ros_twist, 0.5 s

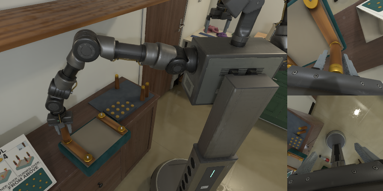R 381 -70 581, 0 0 -100, 0 -100 0, 110. L 29 799 175, 0 0 -100, -10 100 0, 43. Base. Camera -652 525 970, 76 -14 -64, -14 -99 6

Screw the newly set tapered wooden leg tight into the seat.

right_twist: {linear: {x: 0.000, y: 0.000, z: 0.000}, angular: {x: 0.00, y: 0.00, z: 0.00}}
right_gripper: {position: 0.110}
left_twist: {linear: {x: 0.000, y: 0.001, z: -0.001}, angular: {x: 0.00, y: 0.01, z: 1.72}}
left_gripper: {position: 0.043}
cmd_vel: {linear: {x: 0.000, y: 0.000}, angular: {z: 0.000}}
